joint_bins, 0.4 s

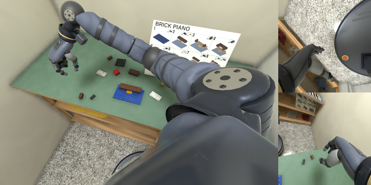R joints 55 24 -37 85 76 -90 -37, 568 -89 1018, -1 0 -100, 18 98 0, 16, tips 15 25 124, 15 68 125, 7 43 74, -10 40 66, -21 39 60. L joints -25 6 1 60 0 -50 29, 32 270 460, -72 -21 -66, -53 -44 72, 96, tips 15 12 123, 21 -106 124, 4 -106 125, -13 -107 122, -28 -104 102. Torso joints 738. Base. Head -43 58. Camera 100 -47 1435, 38 -36 -85, -69 -73 0

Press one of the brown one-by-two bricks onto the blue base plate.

114 121 121 126 96 156 158 43 128 128 128 128 128 128 128 128 128 128 128 128 128 128 128 128 128 128 128 128 128 128 255 128 128 128 128 128 128 128 128 128 128 128 128 128 128 128 128 128 128 128 128 128
